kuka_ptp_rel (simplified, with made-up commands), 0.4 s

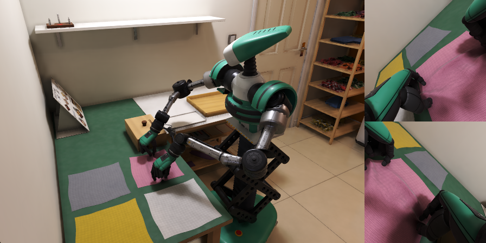R joints 65 43 -76 100 39 -60 50, 553 -109 14, 0 0 -100, 97 23 0, 6, tips 15 20 124, 19 38 121, 6 43 72, -10 41 64, -21 39 57. L joints 56 35 -67 102 26 -75 60, 539 86 15, -1 1 -100, -100 2 1, 18, tips 15 -30 125, 15 -83 125, 6 -43 74, -10 -40 66, -21 -39 60. Torso joints 245. Base. Camera 801 1001 815, -33 -82 -47, -93 37 0

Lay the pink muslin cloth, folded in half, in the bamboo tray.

R: GRIP(0.0)
R: SET_thumb({thumb_x -0.4, thumb_y 4.2, thumb_z 0.0})
R: SET_index({index_x -0.3, index_y -1.1, index_z -0.1})
R: SET_middle({middle_x 0.0, middle_y 0.1, middle_z -4.6})
R: SET_ring({ring_x 0.1, ring_y -0.1, ring_z -4.0})
R: SET_little({little_x 0.0, little_y 0.4, little_z -2.5})
L: GRIP(1.8)
L: SET_thumb({thumb_x -0.3, thumb_y -3.8, thumb_z 0.1})
